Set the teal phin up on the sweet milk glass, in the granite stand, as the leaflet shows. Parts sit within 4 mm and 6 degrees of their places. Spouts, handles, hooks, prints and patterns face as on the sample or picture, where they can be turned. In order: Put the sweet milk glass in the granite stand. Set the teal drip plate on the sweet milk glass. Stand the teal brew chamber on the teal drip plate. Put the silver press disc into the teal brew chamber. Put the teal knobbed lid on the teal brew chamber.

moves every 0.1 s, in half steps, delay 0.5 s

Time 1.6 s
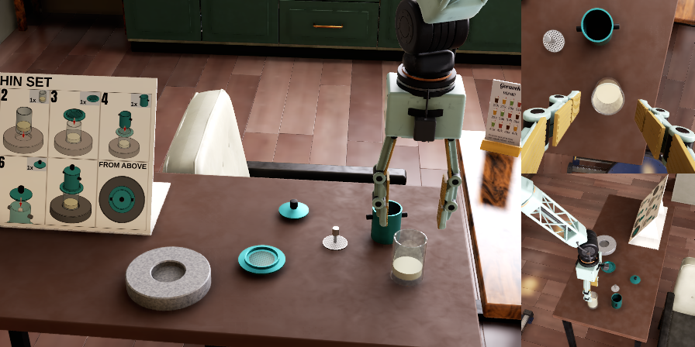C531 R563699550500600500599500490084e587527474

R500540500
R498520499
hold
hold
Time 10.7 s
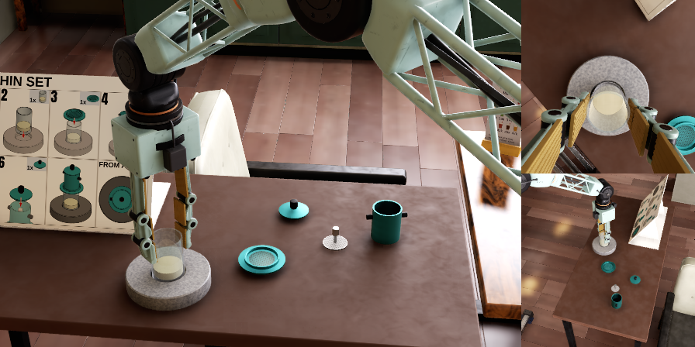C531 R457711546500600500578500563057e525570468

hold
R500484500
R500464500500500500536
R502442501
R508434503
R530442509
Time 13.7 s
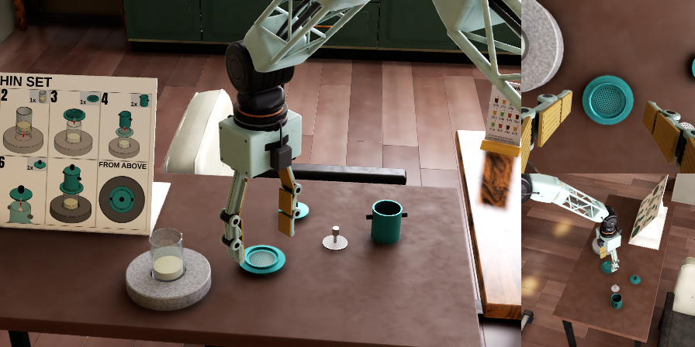C531 R499720560500600500574500567108e547563480

R500504500
R500500500
hold
R500500500500500500474
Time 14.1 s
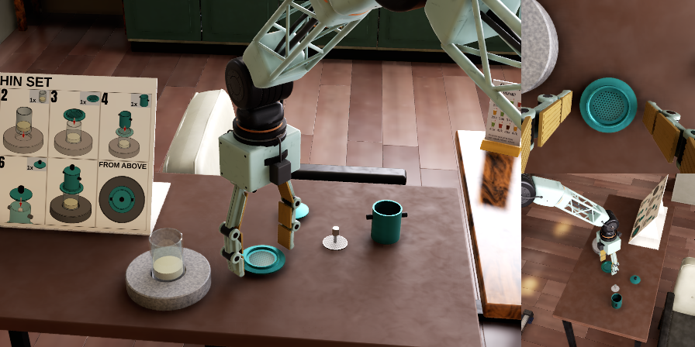C531 R498727560500600500574500567108e546567482

hold
R500500500
hold
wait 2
R500498500
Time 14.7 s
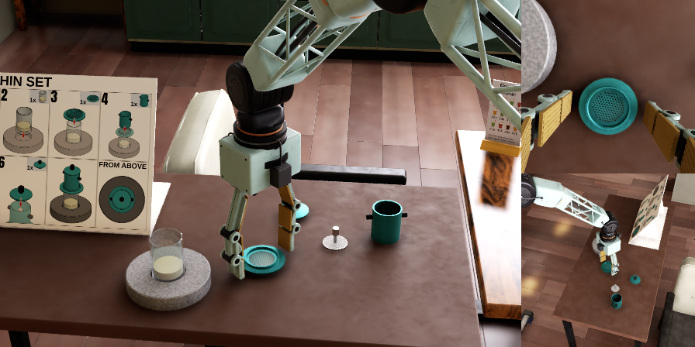C531 R498728560500600500574500567108e546568482

R500482500500500500497
R498462499500498500500
R491434496500496500500
R480416493500494500500
R462406488500492500500
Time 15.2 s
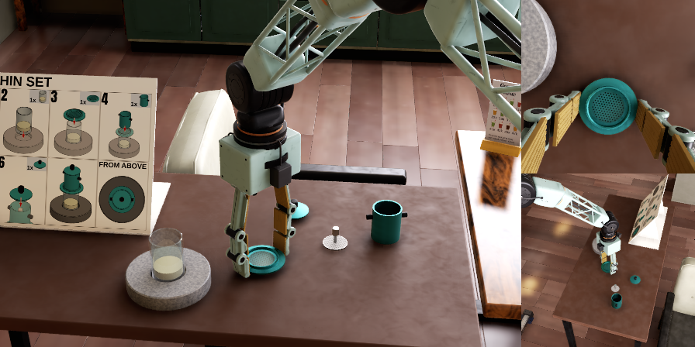C531 R498728560500600500574500567084e546568482

R445408481498490499500
R425424474498488499500
R411440470498488499500
R401458467498490499500
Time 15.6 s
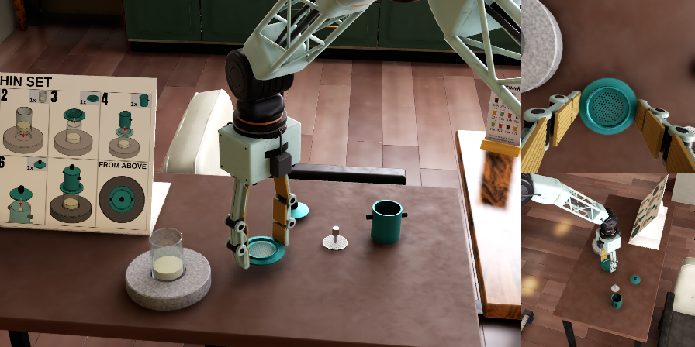C531 R497718559499600500573500568084e547560478

R396474466498490499500
R401492467500490500500
R411506470500490500500
R439518479499492502500
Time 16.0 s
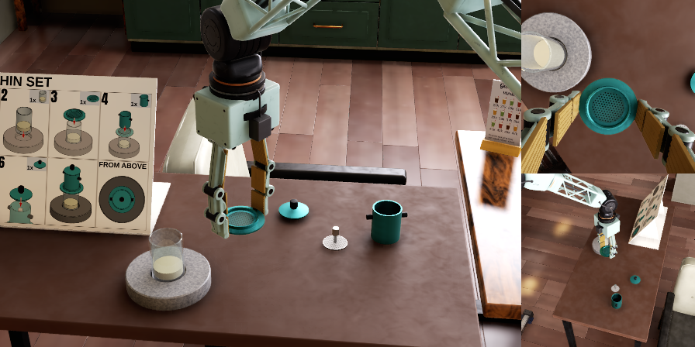C531 R487702556499600500568500573084e543554473

R464522489500494503500
R486514495
hold
hold
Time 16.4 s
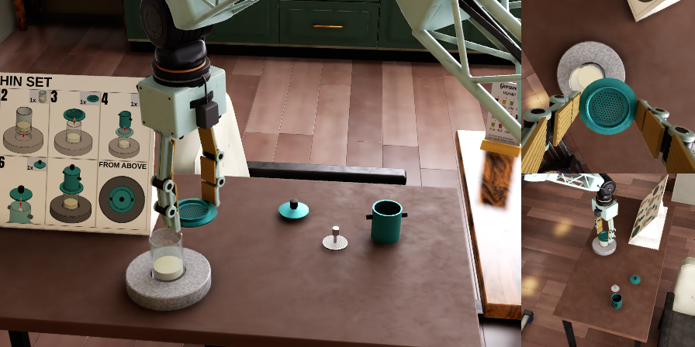C531 R466695549501600500563500578084e532558467

hold
R500510500
R500522500
R500526500
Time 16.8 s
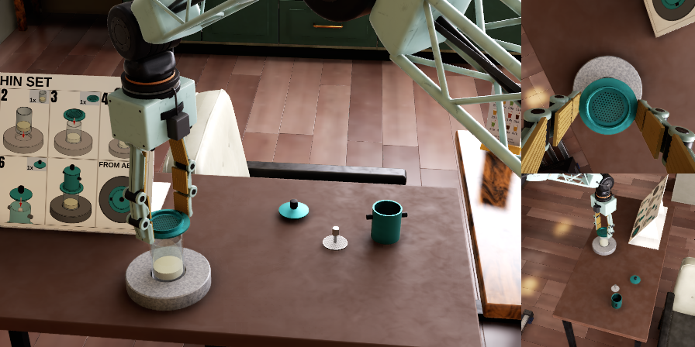C531 R457699546501600500559499581084e527563465

R499520502
R499514502
R500514500
R501510498
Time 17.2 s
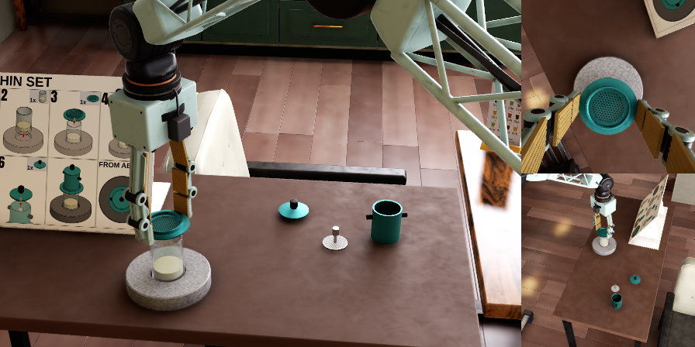C531 R457700546500600500559500581084e527564466

hold
R500502500
hold
R500502500500500500516
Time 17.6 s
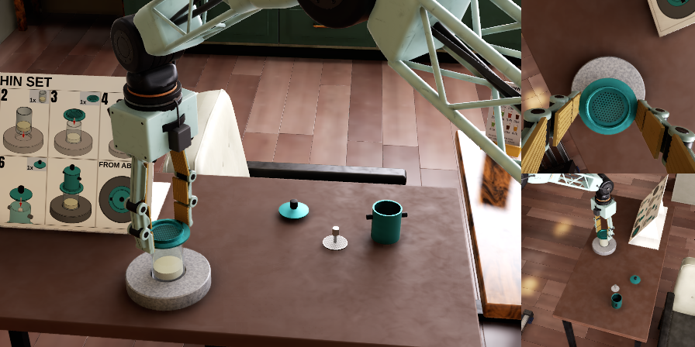C531 R457704546500600500559500581084e526566466

hold
hold
hold
hold
hold
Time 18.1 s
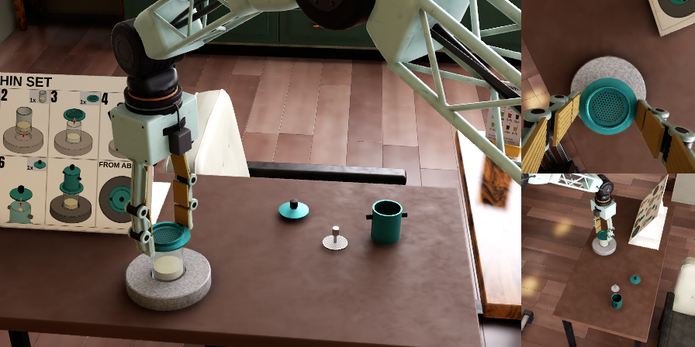C531 R457705546500600500559500581084e526566466

R500484500
R502466501500500500480
R514452505500498500500
R529454511500494500500
R558462521498488499500
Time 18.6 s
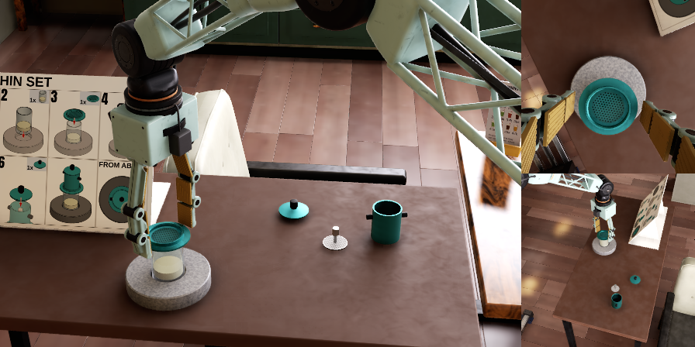C531 R457705546500600500559500581100e526566466

R583472531498482499500
R598484537497480500500
R604492536497480500500
R604498536500480500500
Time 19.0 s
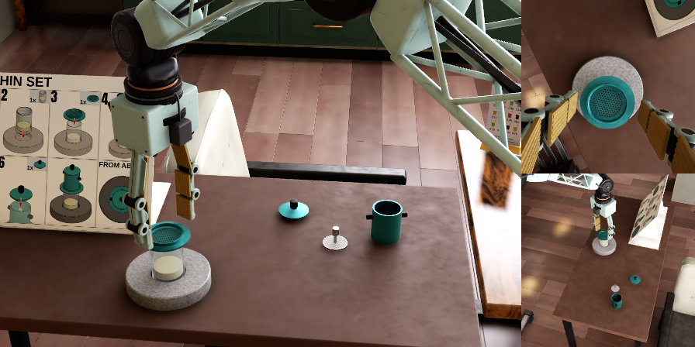C531 R458699546500600501559500581087e528562466

R604502536501480498500
R603506538500480497500
R603508538500480497500
R604512539500480497500
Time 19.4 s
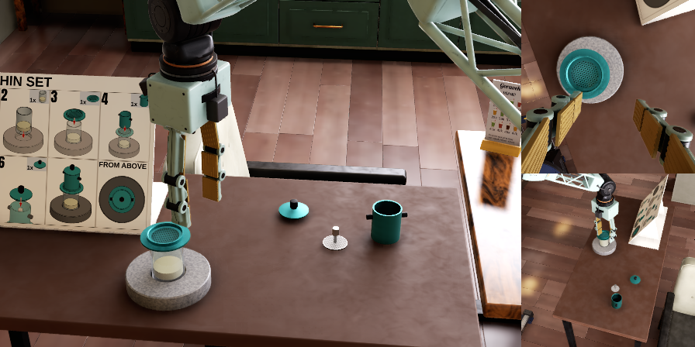C531 R474693552500600500549500587080e537554468

R604512536500480497500
R601514537501480498500
R602514535501480498500
R602514535501480498500
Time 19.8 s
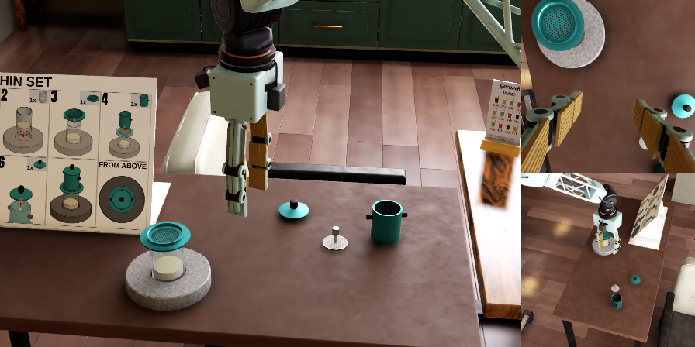C531 R496693559499600500536500593080e550548473

R603518538500480497500
R603524538500480497500
R600524536501480498500
R590524532501480498500
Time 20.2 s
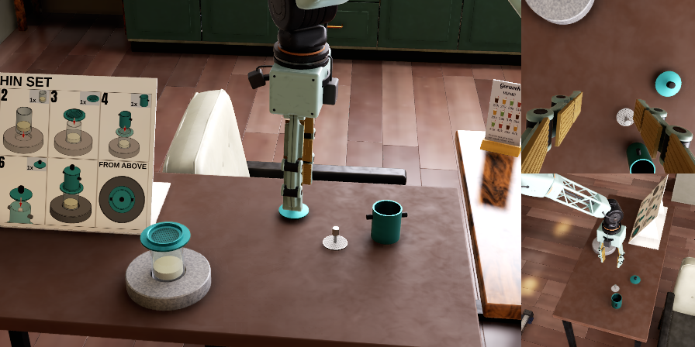C531 R518696567499600500521501598080e562546479

R578524528501480498500
R554524521502486497500
R534522511502490497500
R514510505
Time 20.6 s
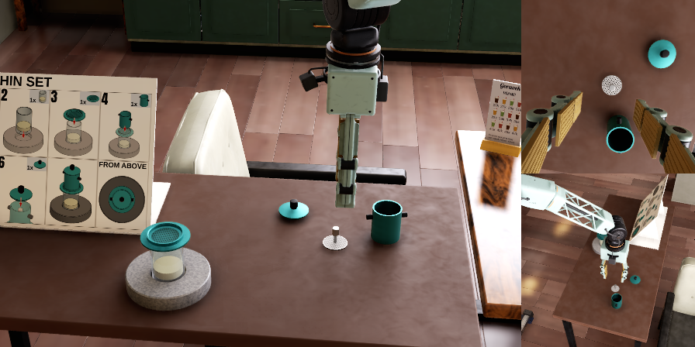C531 R539700575499600499506501600080e574547485

hold
hold
hold
R500514500
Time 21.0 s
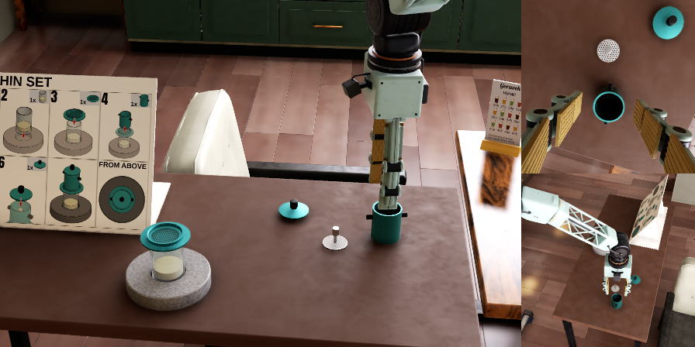C531 R556706580499600499492501600080e584551490

R501530498
R500544500
R500548500
R500542500
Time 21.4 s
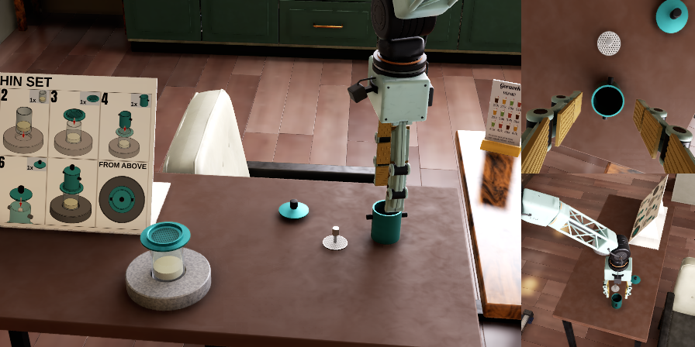C531 R557706581500600500490500600080e584551490

R500532500
R500516500
hold
hold
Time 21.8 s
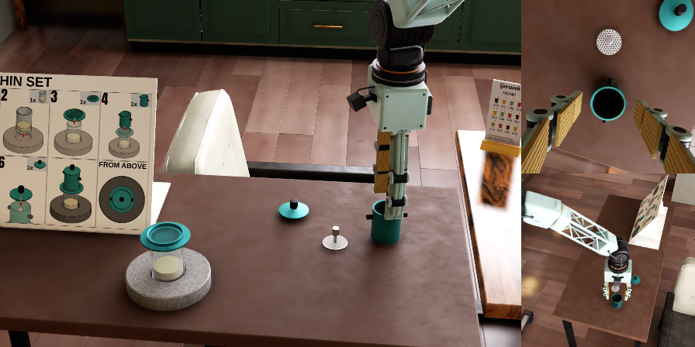C531 R558713581500600500490500600080e583556493

hold
R500500500500500500473
hold
hold
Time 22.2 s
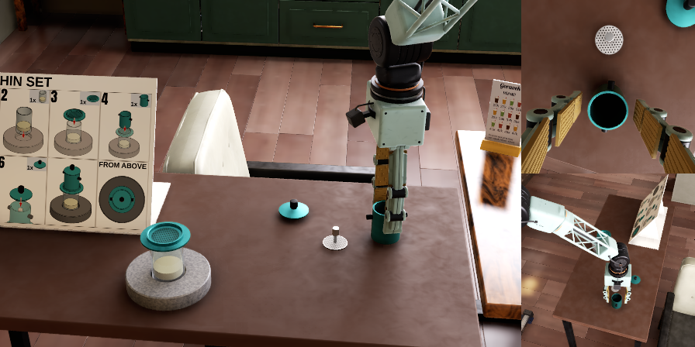C531 R558718581500600500490500600080e583558494

hold
hold
R500500500500500500497
R498498499
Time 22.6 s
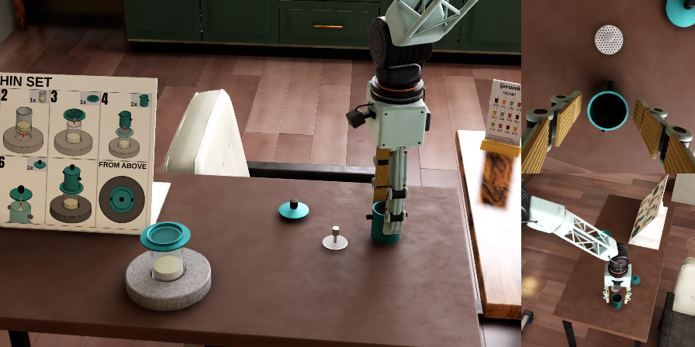C531 R558718581500600500490500600080e583558494

R498484499
R495466497500498500500
R477444491500492500500
R457432485500486500500
R433430477500482500500
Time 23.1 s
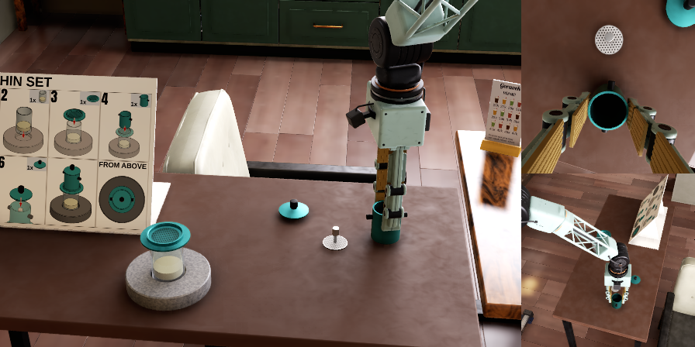C531 R558718581500600500490500600055e583558494

R419440470498480499500
R408450467498480499500
R404456467498480499500
R404460467499480502500
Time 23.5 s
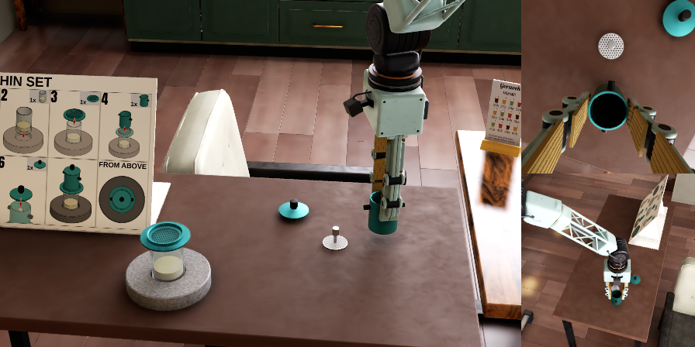C531 R553708579500600501485499599055e581551489

R402464466499480502500
R402470463499480502500
R399472463499478502500
R398474465499478502500
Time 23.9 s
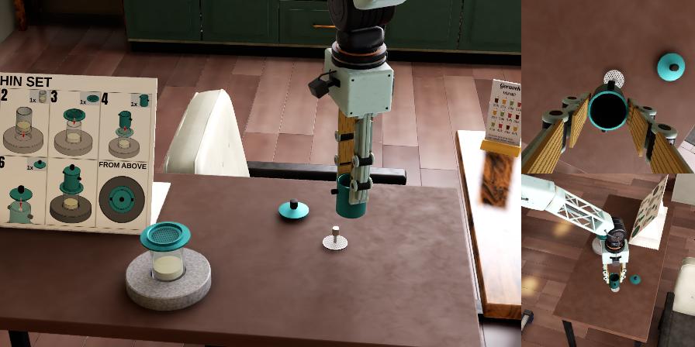C531 R537698573500600501473500596055e574546484

R398476465499480502500
R399482463499480502500
R399484463499478502500
R396484464499478502500
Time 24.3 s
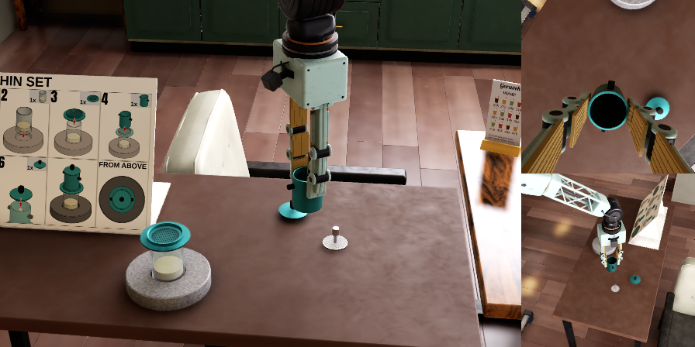C531 R516691566500600501458500591055e563543477

R396488464499480502500
R396492464499480502500
R399496463500480503500
R406504466500480503500
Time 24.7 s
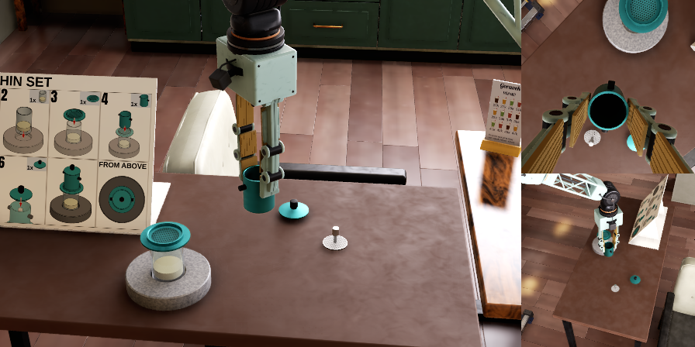C531 R492685558501600500443500582055e548545470

R419508470500480503500
R442518481500484503500
R468522490500490503500
hold
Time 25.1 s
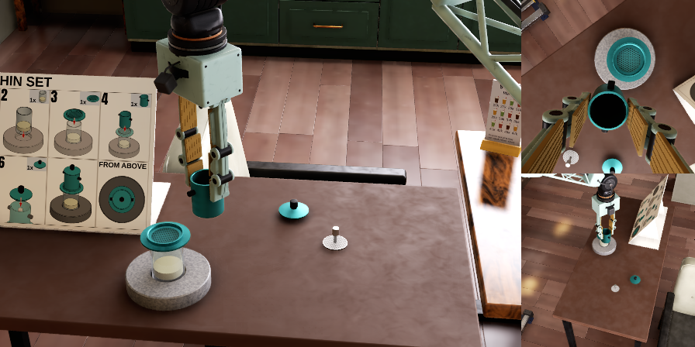C531 R473683552501600500433501574055e539550467

R498504499
hold
hold
R500510500
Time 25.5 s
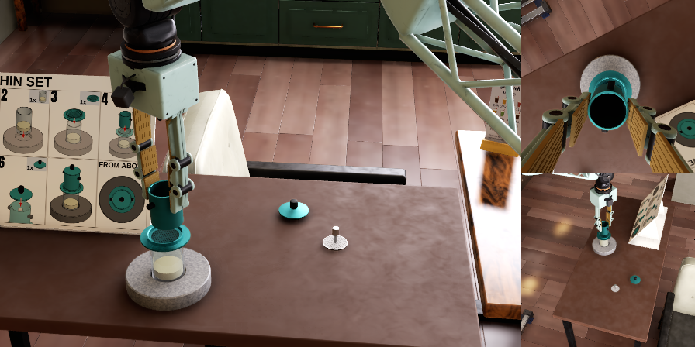C531 R458686546501600500424501565055e529556463

R500518500
R500522500
R500520500
R500516500
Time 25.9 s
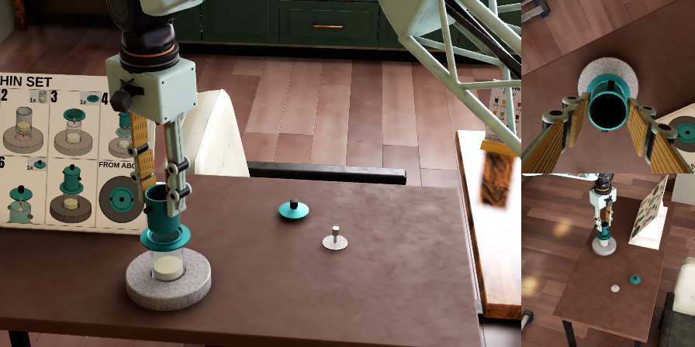C531 R457687546500600500423500564055e529557463

R500514500
hold
R500502500
hold
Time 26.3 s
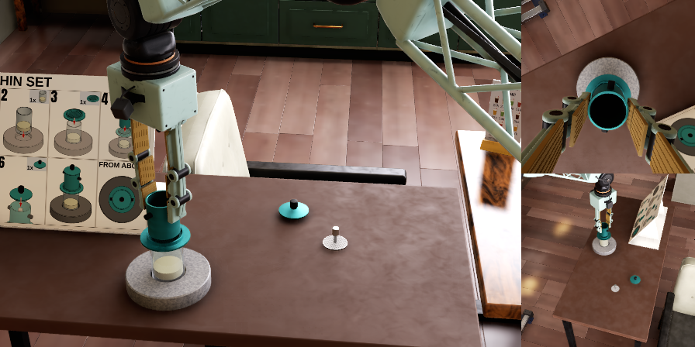C531 R457690546500600500423500564055e528558464

hold
R499502502500500500515
hold
hold
hold
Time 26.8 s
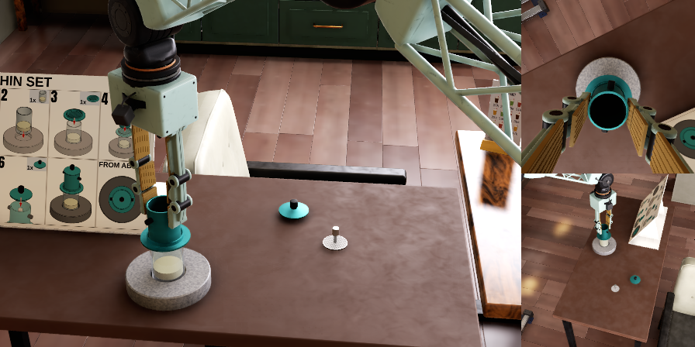C531 R457692546500600500423500564055e528560464

hold
hold
R500484500
R500466500500500500468
R504444501
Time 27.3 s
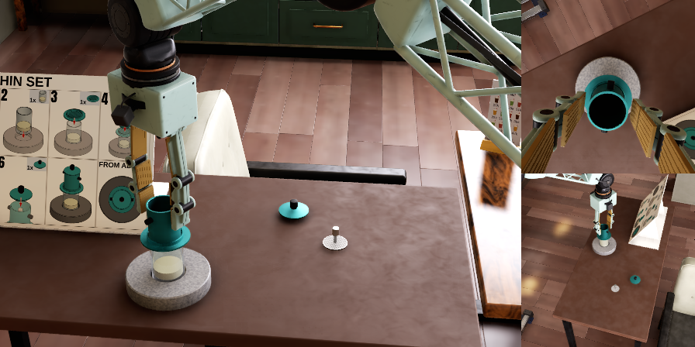C531 R457693546500600500423500564070e528560464

R512436504502500497500
R532446513507500493500
R554462521512500489500
R579490531516500484500
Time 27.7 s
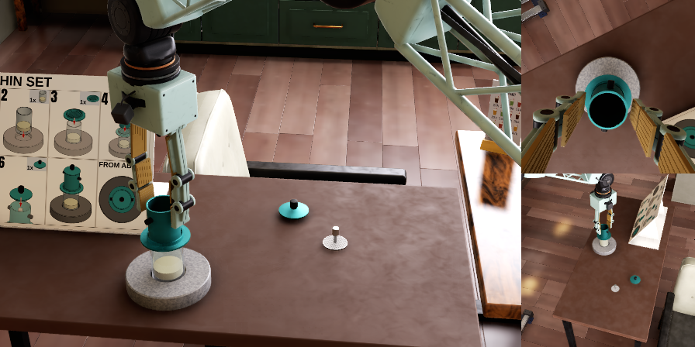C531 R457691546500600500423500564070e528559464

R594508537520500482500
R598526537521500481500
R598532537521500481500
R596540538521500481500
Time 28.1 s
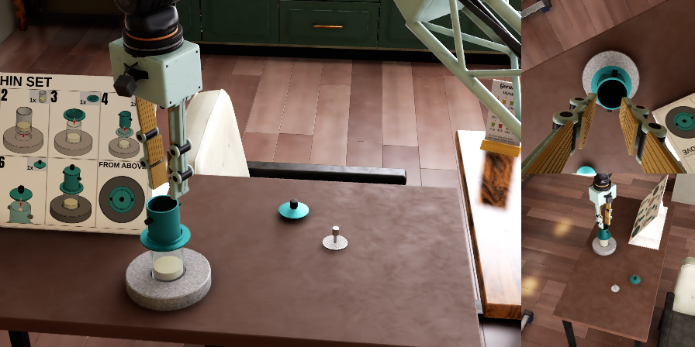C531 R462679548502600504423499564038e531552462

R596546538521500481500
R594548537523500482500
R592548535524500480500
R592552535524500480500
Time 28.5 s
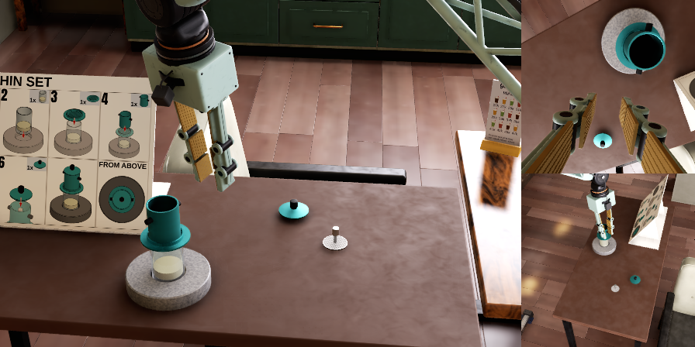C531 R481681555513598517423499564038e536544460

R590556536522500479500
R588558535521500481500
R585560533523500482500
R577556530523500482500
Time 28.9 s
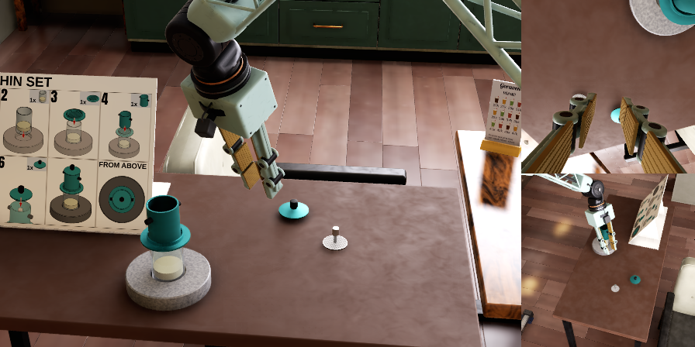C531 R501691562524592530423499564038e539543462

R565554526523500482500
R543544518518502485500
R528532510512502489500
R512516504507500493500
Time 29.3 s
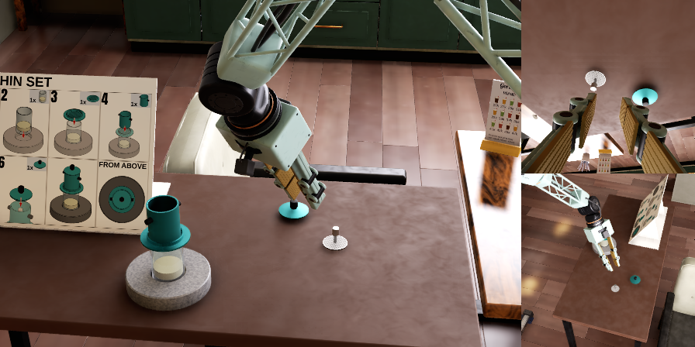C531 R520702570535583543423500564038e540547466

hold
hold
hold
R500514503
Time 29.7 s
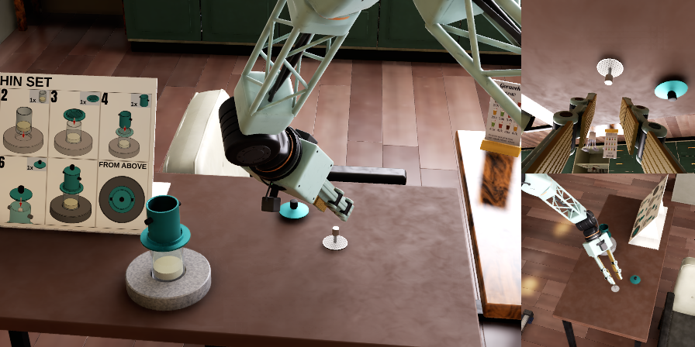C531 R532712574544572553423499564038e538558471

R500528503
R502536501
R501528498
R501516498
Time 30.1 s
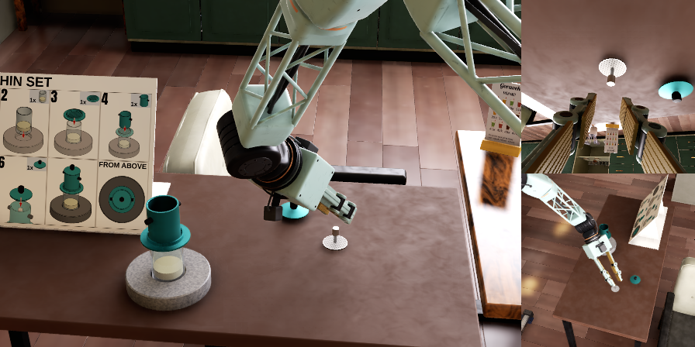C531 R532713574545571554423500564038e537559471

R500506500
hold
hold
R500500500500500500472
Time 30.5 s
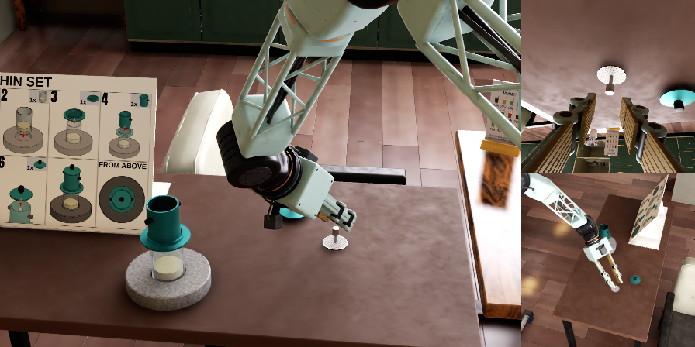C531 R533718575545571554423500564038e536563472

hold
hold
hold
hold
hold
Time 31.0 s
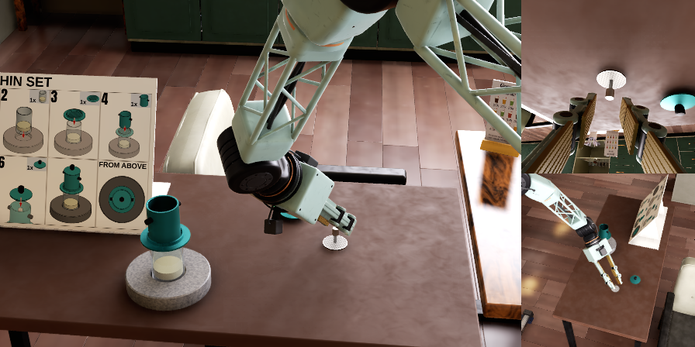C531 R533720574545571554423500564038e536564473

R500498500
R497484500
R494468498500500500497
R480448491
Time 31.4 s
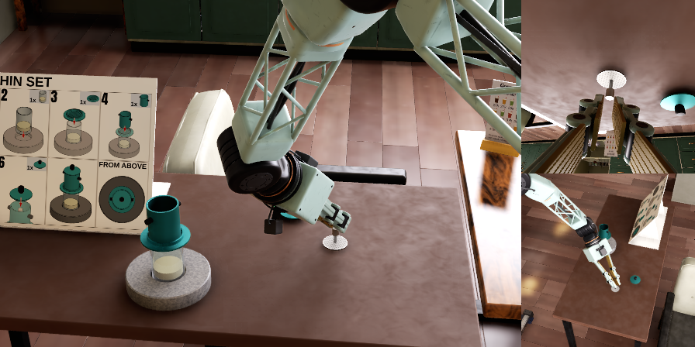C531 R533720574545571554423500564012e536564473

R463436484
R444426478498498499500
R432426475
R425432472500498500500
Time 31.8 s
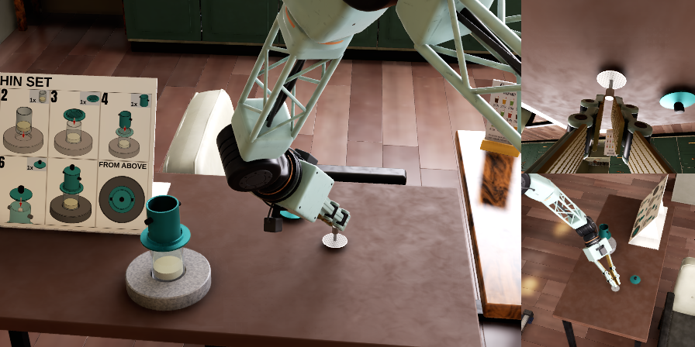C531 R532718575545571555423500564012e536563473

R421436469
R420438468501498498500
R418442467
R415446467500498500500
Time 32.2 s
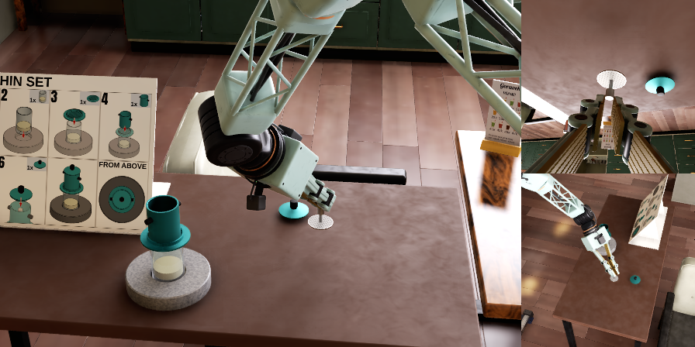C531 R522702570544571555422500563012e533553464

R415448467500498500500
R414448466500498500500
R412452465500498500500
R412456465500496500500
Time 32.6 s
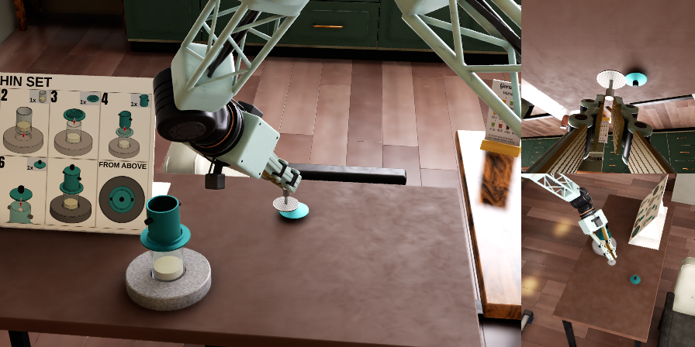C531 R507690564544571556421500562012e529548457

R409460466
R408464465
R408472465501498498500
R418488467503496500500
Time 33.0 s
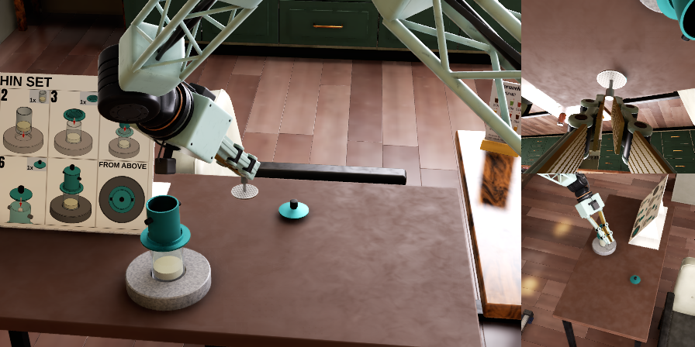C531 R489679557543571556421500561012e522546449

R434504473
R457518485
R479524492500498500500
R496518499
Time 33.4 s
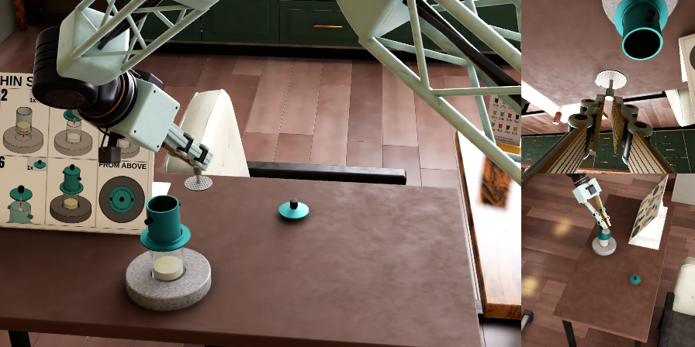C531 R469671550542571556420500560012e514548441

hold
R500500500
hold
R500502500
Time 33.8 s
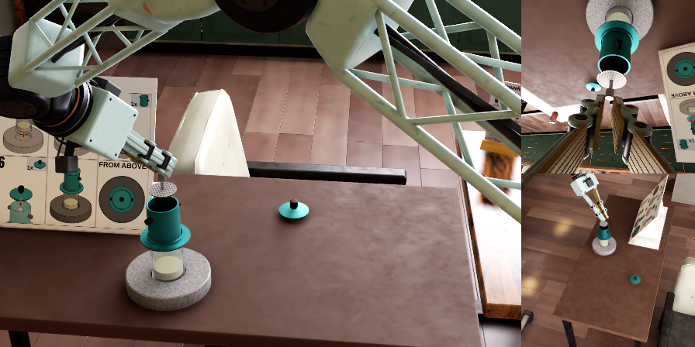C531 R457672545542571557419500559012e506554437

R500512500
R500522500
R502530501
R500530500
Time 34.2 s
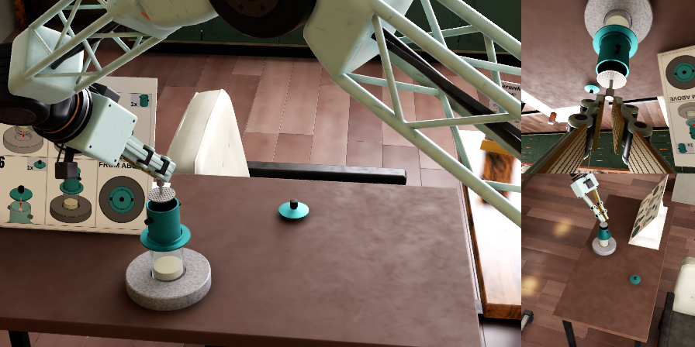C531 R457674545541571558419500558012e506556437

R500532500
R500532500
R500530500
R500528500
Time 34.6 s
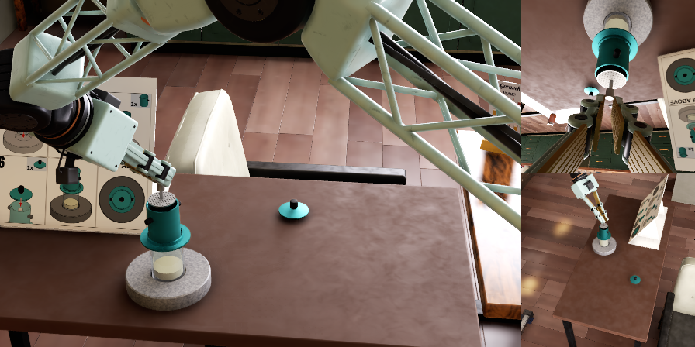C531 R457677545541571557419500558012e505557437

R500526500
R500524500
hold
hold
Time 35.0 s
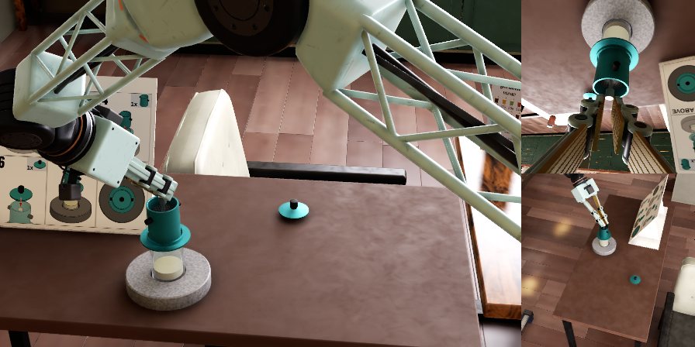C531 R457683545541571557419500558012e504561438

R500502500
hold
R500502500500500500504
hold
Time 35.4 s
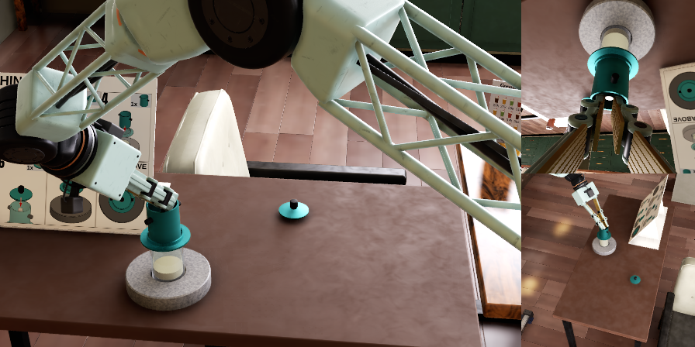C531 R457688545541571558419500558012e503564439

hold
hold
hold
hold
R500484500
